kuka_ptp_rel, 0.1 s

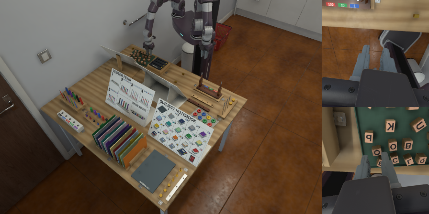R joints -22 42 31 85 -1 22 -19, 429 -38 64, 0 -1 -100, 67 -74 0, 23. L joints 72 0 16 131 -1 34 -51, 138 431 269, -1 0 -100, 35 -94 0, 23. Torso joints 793. Base. Camera 1013 1646 1420, -24 -59 -77, -91 41 -3

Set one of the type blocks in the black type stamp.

R: PTP_REL {A1 -0.03, A2 0.01, A3 -0.01, A4 -0.02, A5 -0.03, A6 0.02, A7 0.07}
L: PTP_REL {A1 0.02, A2 0.06, A3 0.00, A4 -0.05, A5 -0.01, A6 0.01, A7 -0.01}
